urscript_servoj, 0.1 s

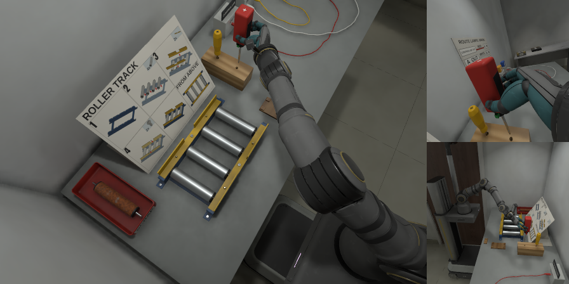R joints -9 57 -55 86 10 -13 106, 635 -348 251, 89 -14 -42, -11 -99 11, 36, tips 13 17 104, 17 66 107, -2 65 109. Torso joints 557. Base. Camera 404 176 813, 19 -30 -94, -84 -54 0
servoj([-0.1576, 0.9951, -0.9575, 1.4958, 0.1778, -0.2319, 1.8428])
rq_move(141)
set_thumb([0.013, 0.017, 0.104])
set_index([0.017, 0.066, 0.107])
set_middle([-0.002, 0.065, 0.109])
set_torso([0.557])
set_base([0.000, 0.000, 0.0000])

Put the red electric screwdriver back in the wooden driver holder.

servoj([-0.1457, 1.0361, -0.9610, 1.4802, 0.1483, -0.2499, 1.9049])
rq_move(189)
set_thumb([0.015, 0.041, 0.097])
set_index([0.017, 0.050, 0.104])
set_middle([0.000, 0.054, 0.107])
set_torso([0.556])
set_base([0.000, 0.000, -0.0001])
